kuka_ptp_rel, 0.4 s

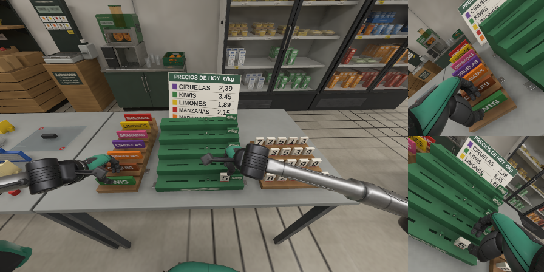R joints 60 42 -77 126 -154 84 -104, 428 -46 111, 5 4 -100, 100 7 5, 21, tips 15 29 124, 24 65 125, 7 65 125, -10 41 59, -22 39 54. L joints 50 105 -78 133 30 -35 73, 371 385 84, 7 0 -100, -99 -14 -7, 27, tips 15 -26 125, 24 -68 125, 6 -68 125, -10 -40 66, -22 -40 60. Torso joints 301. Base. Head 6 38. Camera 116 10 544, 74 8 -67, 11 -99 -1

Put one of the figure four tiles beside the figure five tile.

R: PTP_REL {A1 0.06, A2 15.89, A3 4.20, A4 4.38, A5 7.24, A6 -9.35, A7 -6.58}
R: GRIP(22.2)
R: SET_ring({ring_x 0.2, ring_y -0.4, ring_z 3.2})
R: SET_little({little_x -0.4, little_y 0.1, little_z 1.7})
L: PTP_REL {A1 -0.02, A2 0.01, A3 -0.02, A4 -0.10, A5 0.04, A6 0.14, A7 -0.04}
L: GRIP(27.7)
